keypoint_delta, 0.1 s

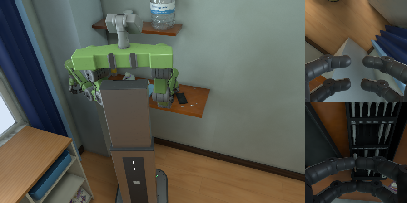R 131 1151 1635, 5 94 34, -99 0 15, 0, tips 18 -8 130, 18 6 130, -18 6 130, -18 -6 130. L -647 1023 1483, 0 100 1, -95 0 -31, 14, tips 18 15 131, 18 -14 130, -18 -14 130, -18 15 130. Base. Camera 2093, -3 61 79, 100 4 0

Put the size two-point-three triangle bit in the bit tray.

R500505500t500505497i500492495m500493496r500507496 L500500500496500499505500502t500500499i500500500m500500500r500500500 B500500500
